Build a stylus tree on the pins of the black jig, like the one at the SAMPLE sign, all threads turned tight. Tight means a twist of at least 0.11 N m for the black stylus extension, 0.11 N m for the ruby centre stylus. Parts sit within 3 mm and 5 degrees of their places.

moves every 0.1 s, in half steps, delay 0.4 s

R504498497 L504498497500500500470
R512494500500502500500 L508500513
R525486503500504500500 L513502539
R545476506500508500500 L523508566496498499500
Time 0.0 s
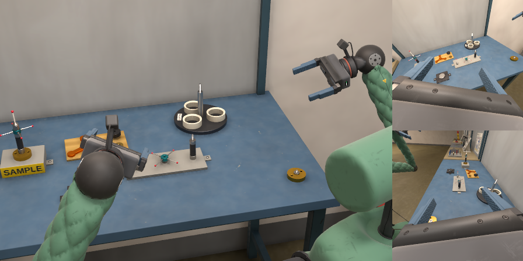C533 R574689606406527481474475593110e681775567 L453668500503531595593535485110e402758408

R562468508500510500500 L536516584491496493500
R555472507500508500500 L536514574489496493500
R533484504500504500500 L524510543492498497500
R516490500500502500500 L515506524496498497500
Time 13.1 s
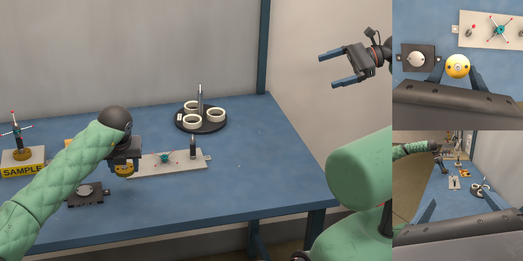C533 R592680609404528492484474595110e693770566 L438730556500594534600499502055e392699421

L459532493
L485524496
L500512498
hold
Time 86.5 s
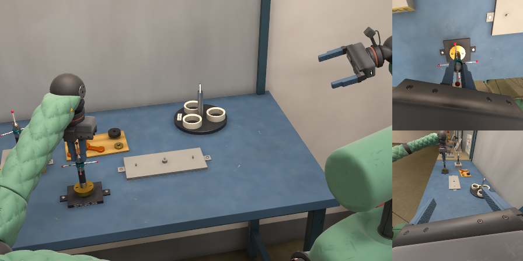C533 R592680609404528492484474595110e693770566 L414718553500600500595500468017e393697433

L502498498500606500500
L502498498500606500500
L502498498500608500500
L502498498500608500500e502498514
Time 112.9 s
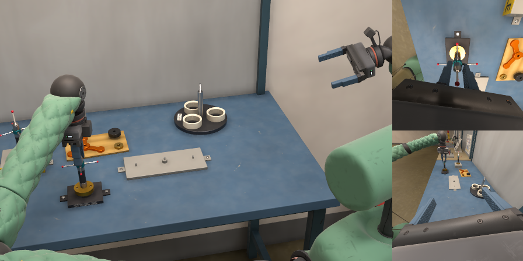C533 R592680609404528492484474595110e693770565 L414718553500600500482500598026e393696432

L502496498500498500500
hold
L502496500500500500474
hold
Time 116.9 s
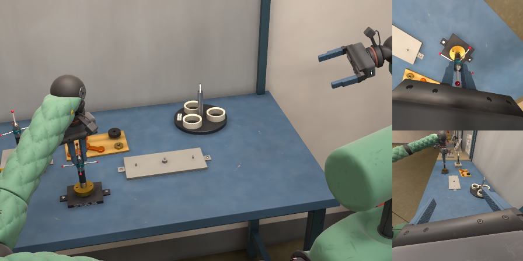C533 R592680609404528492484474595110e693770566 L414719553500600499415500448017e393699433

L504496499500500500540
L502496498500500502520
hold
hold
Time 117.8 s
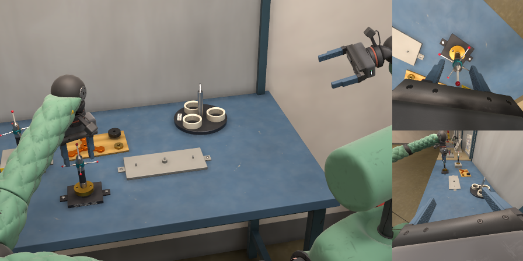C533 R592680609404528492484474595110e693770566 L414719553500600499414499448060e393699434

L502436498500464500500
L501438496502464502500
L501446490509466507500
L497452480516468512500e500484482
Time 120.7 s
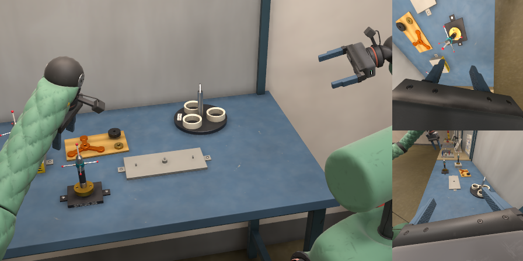C533 R592680609404528492484474595110e693770566 L411691541481596523469516406048e392694419

L513544524484478484500e505504550
L510556511484482486500e502512530
L506562501491488491500e500518514
L504564499497496496500e498524502
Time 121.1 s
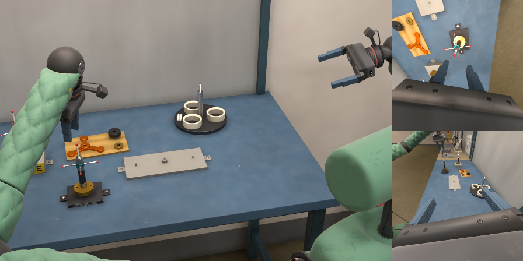C533 R592680609404528492484474595110e693770566 L413696551493599508486507401042e393693434

L502556498e497522496
L502546498e500512498
L504528499e501508506
L504514499
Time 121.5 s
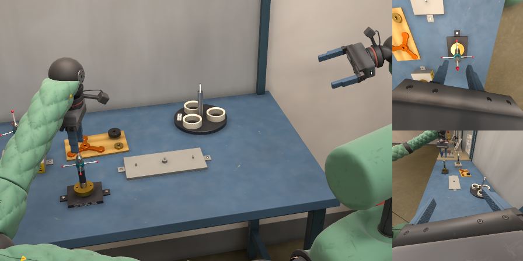C533 R592680609404528492484474595110e693770565 L414710553500600500495500400042e393696435

L504504499
hold
L502496498
hold
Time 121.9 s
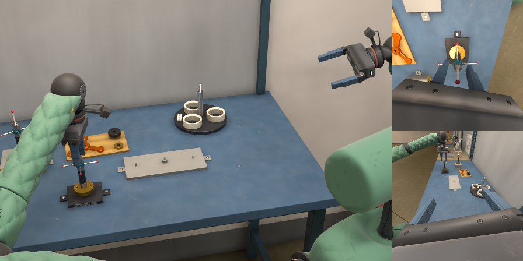C533 R592680609404528492484474595110e693770566 L415718553500600500495500400042e393698433

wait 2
L502496500500500500460
L502496500500500500460
L504496497500500500460
L504496497500500500474
hold
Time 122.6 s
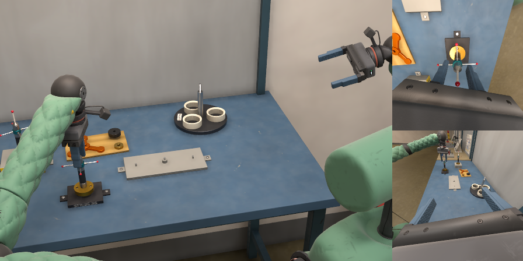C533 R592680609404528492484474595110e693770566 L414718553500600500495500400042e393698433

hold
L502496500500494502500
L502496500500484502500
L504496497500472500500
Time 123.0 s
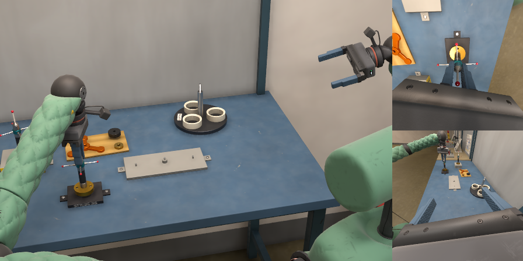C533 R592680609404528492484474595110e693770566 L414718553500600500495500400017e393698433

L504496497500462500500
L502496500500450500500
L502496500500434500500
L502496500500424500500
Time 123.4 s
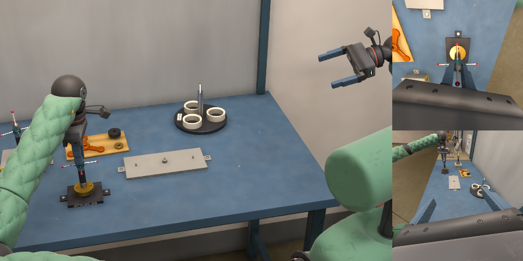C533 R592680609404528492484474595110e693770566 L414718553500600500507500400017e393698433

L502496500500420502500e502494512
L504496497500428502500
L504496497500440500500
L502496498500462500500
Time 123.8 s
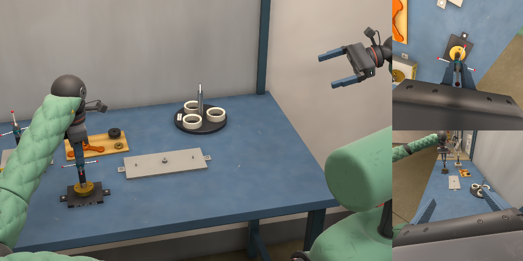C533 R592680609404528492484474595110e693770566 L414718553500600500552500414017e393699434

L502496500500484500500
hold
hold
L502496498500500500523
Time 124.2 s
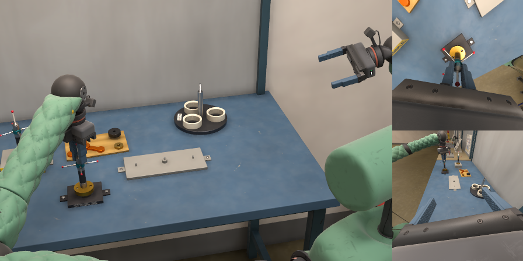C533 R592680609404528492484474595110e693770566 L414718553500600500583500444017e393698433

hold
hold
hold
L504498499
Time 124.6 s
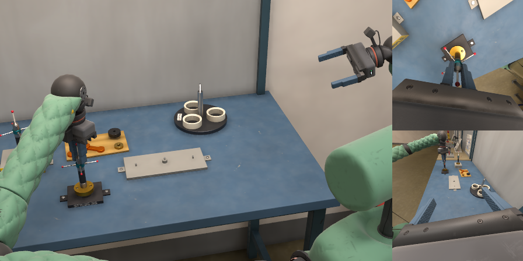C533 R592680609404528492484474595110e693770566 L414718553500600500584500446018e393698433

L504506499500496500500
L502512498500494500500
L502514498
L502512498500496500500
hold
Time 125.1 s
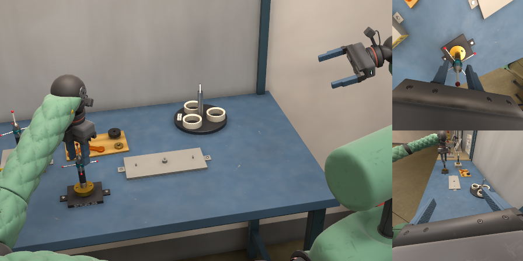C533 R592680609404528492484474595110e693770566 L414719553500600500584500446040e393698433

hold
hold
L504496497500500500482
hold
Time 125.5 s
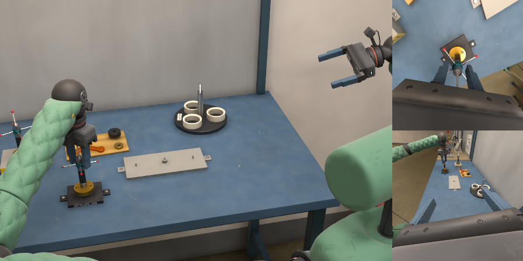C533 R592680609404528492484474595110e693770566 L414722553500600499586499449040e393699433

hold
L502496500
hold
L502496500500500502494
L502496500502496502500
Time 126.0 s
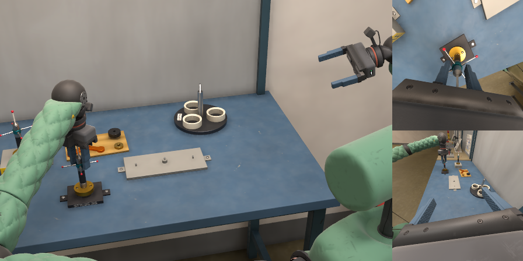C533 R592680609404528492484474595110e693770566 L414722553500600499586499449028e393699432

L502496500502490500500
L502496498500476500500
L502496498500460502500
L504496497500458502500
L504496499500470500500
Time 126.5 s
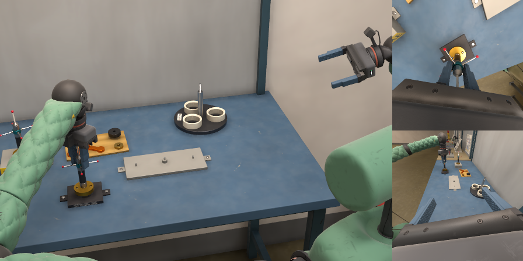C533 R592680609404528492484474595110e693770566 L414722553500600500587500451027e393699432

L502496500500484500500
L502496500500494500500
hold
hold
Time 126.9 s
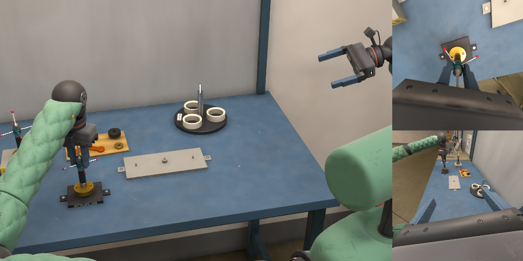C533 R592680609404528492484474595110e693770566 L414722553500600500597500476027e393699433

hold
L502496498500500500510
L502496498500500500509
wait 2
L504492497
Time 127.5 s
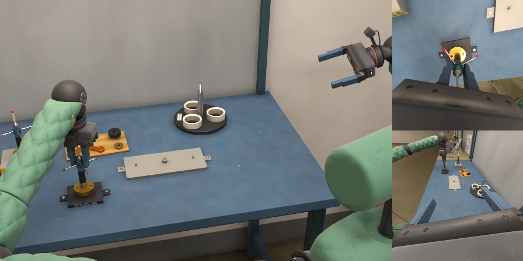C533 R592680609404528492484474595110e693770566 L414722553500600500598500480027e393699433

L504482497e502492512
L504476499e502490512
L502478500
L502486500
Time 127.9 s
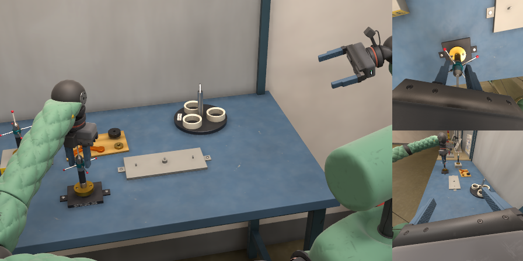C533 R592680609404528492484474595110e693770566 L414722553500600500598500480036e393699433

hold
hold
hold
L504496497500500502464
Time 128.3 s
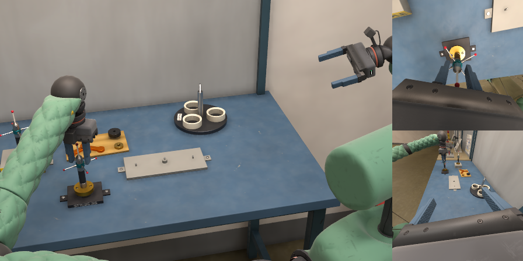C533 R592680609404528492484474595110e693770565 L414718553500600500598500480036e393697433

hold
L502496498500500500500
hold
hold
hold
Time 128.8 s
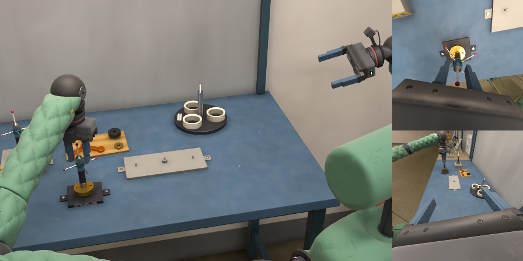C533 R592680609404528492484474595110e693770565 L414718553500600500598500480028e393697433

L504496499500516500500
L504496499500544500500
L502496498500568500500
L502496498502582500500
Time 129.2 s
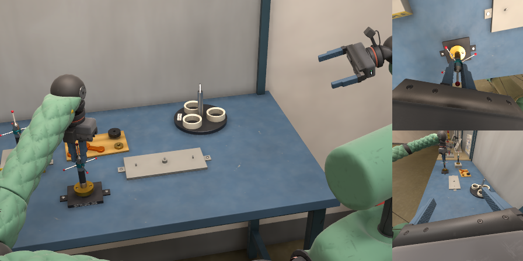C533 R592680609404528492484474595110e693770565 L414718553500600500598500480017e393697433

L504496497502588500500e501502510
L504498499500590500500
L502498500500588500500
L502498500500578500500
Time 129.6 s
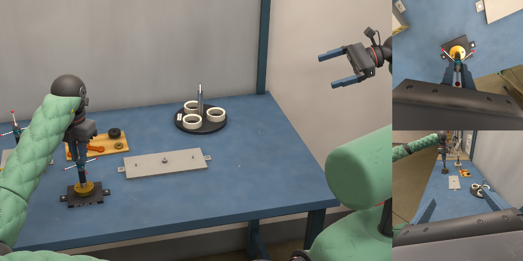C533 R592680609404528492484474595110e693770565 L414718553500600500583499445017e393698433

L502498498500570500500e501498510
L504496497500560500500
L504496497500550500500
L504496499500538500500
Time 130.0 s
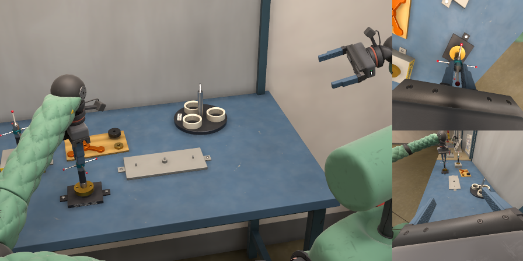C533 R592680609404528492484474595110e693770566 L414718553500600500532500405018e393699433

L502496500500526500500
hold
hold
hold
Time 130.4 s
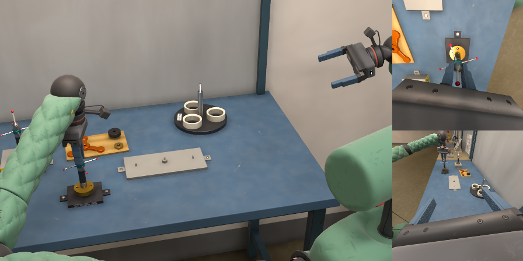C533 R592680609404528492484474595110e693770566 L414718553500600500492500400018e393699433

L504496497500514500500
L504496497500526500500
L502496500500530500500
L502496500500530500500
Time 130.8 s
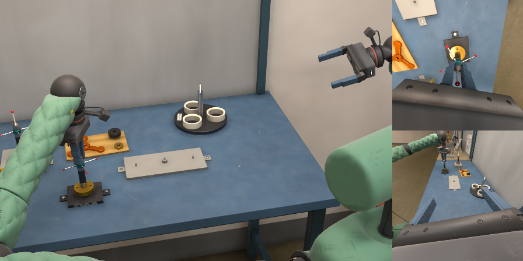C533 R592680609404528492484474595110e693770566 L414718553500600500484500401017e393699433

L504496499502528500500
L504496497502526500500
L502496498500518500500
hold
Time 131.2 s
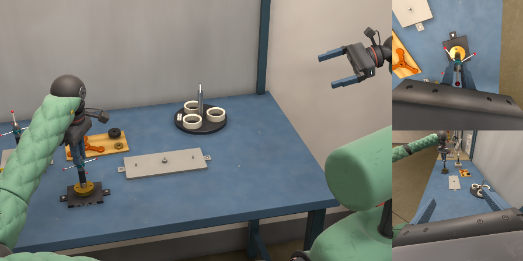C533 R592680609404528492484474595110e693770566 L414718553501600499466500406017e393699434

hold
hold
L504496499500500502540
L504496499500500502540
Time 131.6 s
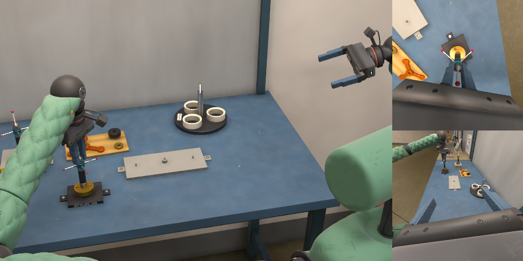C533 R592680609404528492484474595110e693770566 L414718553501600500453500412017e393699433

L502496500500500500540
L502496498
hold
hold
L504486499
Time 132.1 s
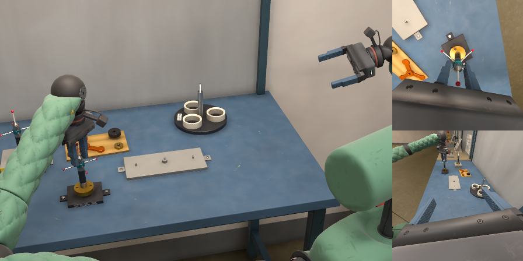C533 R592680609404528492484474595110e693770566 L414718553500600500453500412053e393699434

L502466500500498502500
L502448500502488502500e504478518
L504438497500474500500e505474524
L501434496500466500500
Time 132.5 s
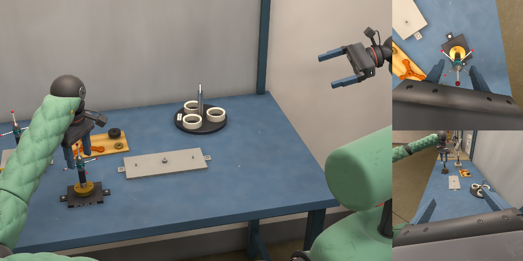C533 R592680609404528492484474595110e693770566 L414718553501600500453500412060e393699434

L502438498502464502500
L499444492507466505500
L498450484513468508500
L495458475518470512500
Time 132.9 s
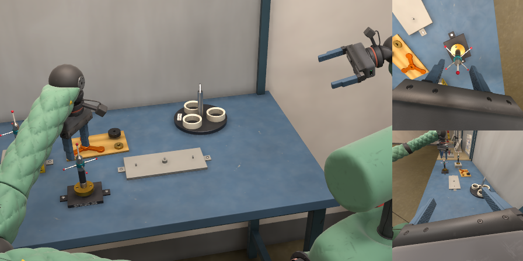C533 R592680609404528492484474595110e693770566 L414707553500600500465500406060e393694436

L491466467520470511500
L493474465520472511500
L491478461520472511500
L491482463519474509500
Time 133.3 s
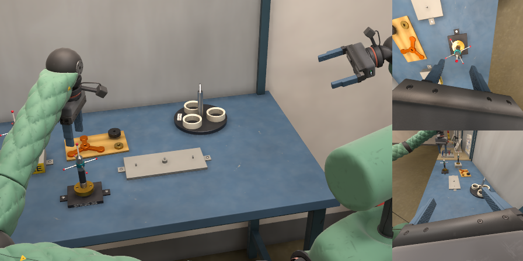C533 R592680609404528492484474595110e693770566 L413696551495600507490506401060e393692432

L493486465517480508500
L496490472513488504500
L499492480
L500494488
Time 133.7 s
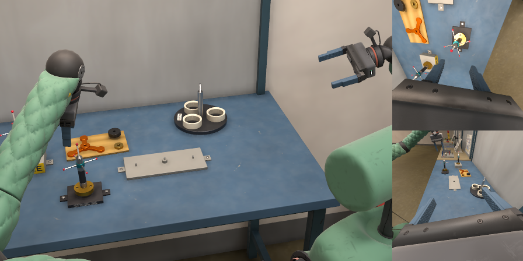C533 R592680609404528492484474595110e693770566 L411691543484597519510521403060e392694421

L501496496500500502500
hold
L504498499500500500500
hold
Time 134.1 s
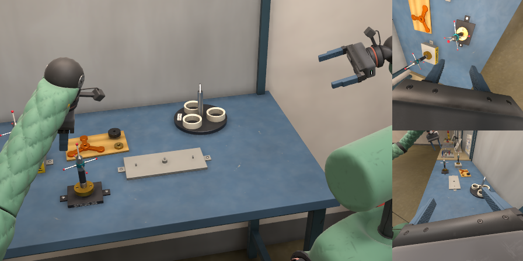C533 R592680609404528492484474595110e693770566 L410690538480595525517529406060e392695415

L502496498
hold
hold
hold
hold
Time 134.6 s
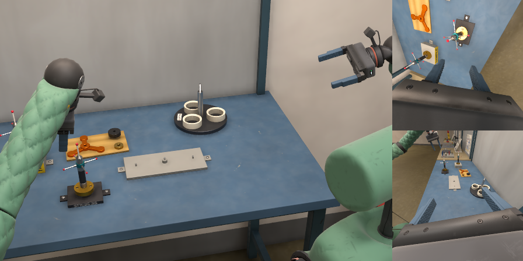C533 R592680609404528492484474595110e693770566 L410690538479594525517529406060e392695415

hold
hold
hold
hold
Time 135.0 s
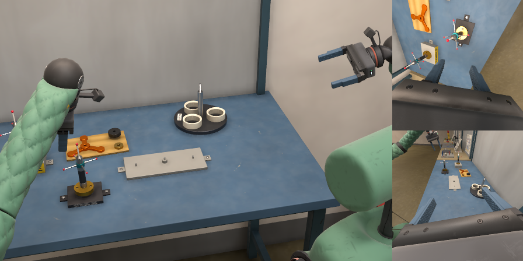C533 R592680609404528492484474595110e693770566 L410690537479595525517529406060e392695415

hold
hold
hold
hold
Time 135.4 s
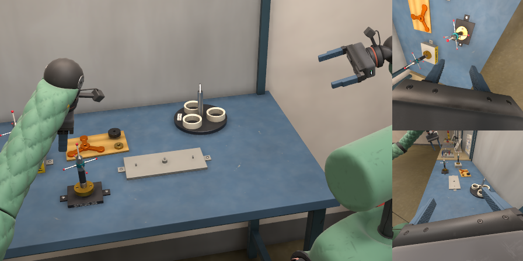C533 R592680609404528492484474595110e693770566 L410690537479595525517529406060e392695415

done
